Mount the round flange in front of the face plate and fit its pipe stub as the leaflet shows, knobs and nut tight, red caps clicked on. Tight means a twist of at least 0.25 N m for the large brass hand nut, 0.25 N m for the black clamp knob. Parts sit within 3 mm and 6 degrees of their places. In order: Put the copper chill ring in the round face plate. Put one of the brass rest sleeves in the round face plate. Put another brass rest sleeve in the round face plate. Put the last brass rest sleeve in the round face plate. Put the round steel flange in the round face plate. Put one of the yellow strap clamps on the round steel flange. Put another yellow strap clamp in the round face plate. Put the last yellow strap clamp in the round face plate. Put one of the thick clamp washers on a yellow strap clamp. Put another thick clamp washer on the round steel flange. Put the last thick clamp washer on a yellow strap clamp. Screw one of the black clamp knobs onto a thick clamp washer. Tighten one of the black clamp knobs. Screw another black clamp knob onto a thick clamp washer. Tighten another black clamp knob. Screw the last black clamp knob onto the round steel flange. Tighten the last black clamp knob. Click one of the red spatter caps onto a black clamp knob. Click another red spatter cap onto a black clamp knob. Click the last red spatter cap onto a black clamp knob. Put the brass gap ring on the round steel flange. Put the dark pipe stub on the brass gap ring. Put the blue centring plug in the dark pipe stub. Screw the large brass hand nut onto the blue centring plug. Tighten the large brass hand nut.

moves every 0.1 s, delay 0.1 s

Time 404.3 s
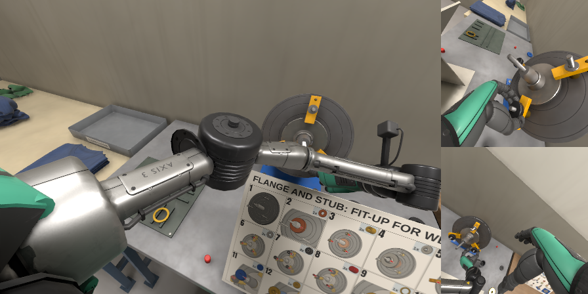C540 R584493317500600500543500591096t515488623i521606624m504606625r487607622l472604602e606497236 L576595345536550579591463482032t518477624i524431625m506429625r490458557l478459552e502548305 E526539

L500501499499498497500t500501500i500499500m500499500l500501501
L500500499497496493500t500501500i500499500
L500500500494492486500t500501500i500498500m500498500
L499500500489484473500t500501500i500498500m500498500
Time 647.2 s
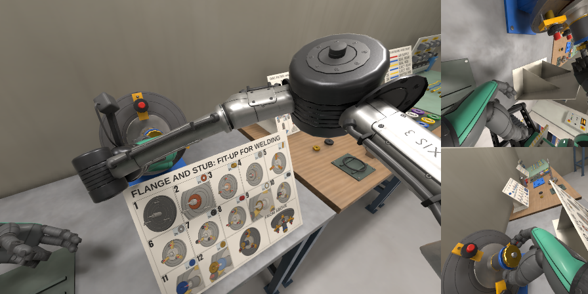C538 R459573348455544578589516542056t515511624i523582625m506582625r490540566l478539560e535521307 L419594292594494468477417449075t515498624i523408626m506409625r490460566l478461560e376558212 E490536

R500500500496504507500t501506500i500497500m500498500r500500499
R500500500492507514500t501511498i499495499m500495498r500500497l501501498
R499499500485513525500t502520496i499491499m500491497
R500499500479519535500t502521495i499490498m500490497r500500497l501501497
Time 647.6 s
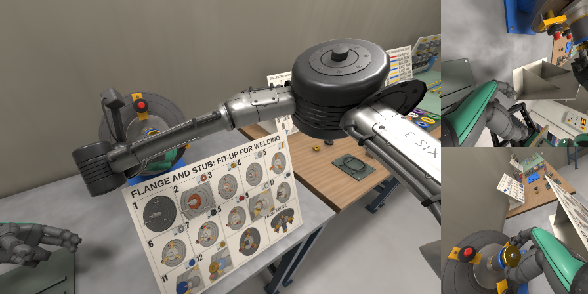C538 R459573348455544578589532533043t515519624i524578625m506578625r490540564l479539558e538525308 L419594292594494468477417449075t515498624i523408626m506409625r490460566l478461560e376558212 E490536

R501499500476522540500t502524494i499485497m500486496r500500497
R501500500476522542500i498484497m500485496r500500497l500500498
R501500500476522542500r500500497l500500498
R501500500476522541500l500500498
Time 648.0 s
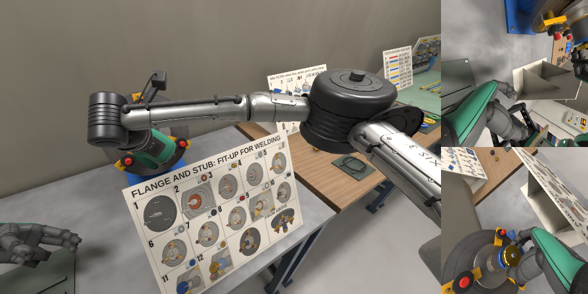C538 R459573348454544578558581489042t515520624i524576625m506577625r490540561l479540555e548535311 L419594292594494468477417449075t515498624i523408626m506409625r490460566l478461560e376558212 E490536

R501500500475522541500i498486498m500487497r500501497l500501498
R501500500476522541500e534530497
R501500500476522541500t503525494r500501498l500501498
R501500500476522541500
